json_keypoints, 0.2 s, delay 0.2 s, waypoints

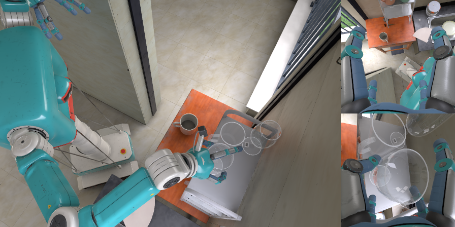R 580 -479 1443, 72 4 -70, 5 -100 0, 72, tips 0 -45 123, 76 0 122, 0 41 123, -76 0 121. L 274 -25 1596, 37 -46 -81, -25 -89 39, 126, tips 0 73 123, 73 0 123, 0 -73 123, -73 0 123. Camera 421 -579 2153, 9 35 -93, 96 -27 -1
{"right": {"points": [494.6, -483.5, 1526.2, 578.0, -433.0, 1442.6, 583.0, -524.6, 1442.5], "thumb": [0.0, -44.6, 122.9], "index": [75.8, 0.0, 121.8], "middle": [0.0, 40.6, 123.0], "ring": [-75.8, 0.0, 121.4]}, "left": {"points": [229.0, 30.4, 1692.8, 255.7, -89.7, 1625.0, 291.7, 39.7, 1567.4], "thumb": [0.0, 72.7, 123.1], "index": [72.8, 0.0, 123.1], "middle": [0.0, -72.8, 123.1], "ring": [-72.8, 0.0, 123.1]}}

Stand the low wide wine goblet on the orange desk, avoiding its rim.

{"right": {"points": [434.9, -419.6, 1522.9, 518.5, -375.9, 1439.2, 522.8, -453.4, 1439.0], "thumb": [0.0, -27.0, 119.8], "middle": [0.0, 16.7, 116.9], "ring": [-75.4, 0.0, 121.6]}, "left": {"points": [228.2, 30.8, 1693.0, 255.0, -89.3, 1625.2, 291.0, 40.2, 1567.7]}}
